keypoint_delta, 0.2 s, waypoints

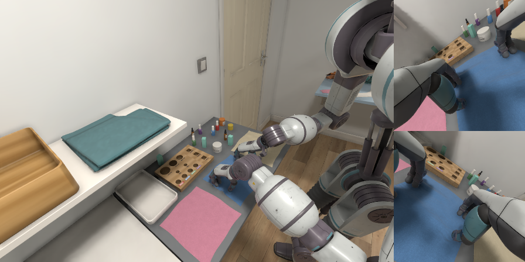R 197 734 723, -1 100 0, -76 -1 66, 48, tips 22 25 153, 30 94 155, 6 93 155. L 69 735 584, -1 100 1, 75 2 -66, 45, tips 21 -28 152, 30 -93 155, 6 -94 155. Base. Camera 755, -5 57 82, 100 9 0

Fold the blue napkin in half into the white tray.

R499503501510499491490500509t499494500i500508500m500505501 L500503500508499492491499507t500511501i500499500m500499500 B500500500
